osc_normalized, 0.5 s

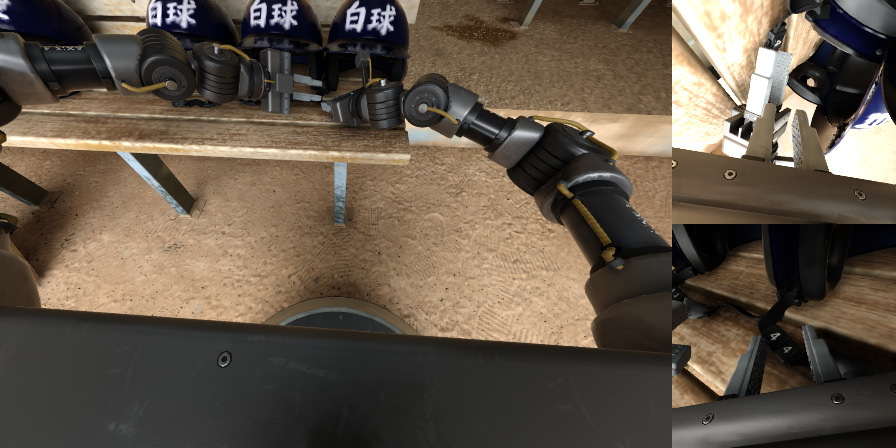R 714 52 17, 71 56 -44, 62 -79 0, 38. L 661 89 79, 49 -78 -39, 57 -5 82, 18. Head 4 59. Camera 118 5 394, 51 3 -86, 7 -100 0

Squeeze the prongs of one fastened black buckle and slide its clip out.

[-0.061, 0.033, -0.002, 0.000, 0.000, 0.000, 0.31, 0.000, 0.000, 0.000, 0.000, 0.000, 0.000, 0.67, 0.000, 0.000]
